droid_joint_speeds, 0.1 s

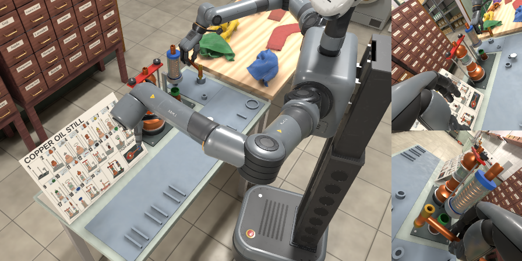R joints 47 77 -51 109 94 -50 -19, 582 -232 972, 1 -1 -100, 57 82 0, 7, tips 16 35 123, 25 59 124, 6 58 124, -14 42 56. L joints 81 99 -74 103 128 -60 -38, 556 346 1118, 0 0 -100, -58 81 0, 56, tips 17 -11 124, 27 -83 125, 6 -83 125, -13 -40 67. Torso joints 686. Base. Camera 141 992 1956, 22 -63 -74, -95 -32 0

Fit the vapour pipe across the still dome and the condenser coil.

[0.20, 0.24, 0.10, 0.39, -0.41, -0.13, 1.14, 1.00, 0.000, 0.000, 0.000, 0.000, 0.000, 0.000, 0.000, 0.000, 0.000, 0.000, 0.000, 0.000, 0.00, -0.01, 0.00, -0.01, 0.00, 0.00, -0.01, 0.42, 0.000, 0.000, 0.000, 0.000, 0.000, 0.000, 0.000, 0.000, 0.000, 0.000, 0.000, 0.000, 0.000, 0.000, 0.000, 0.00]
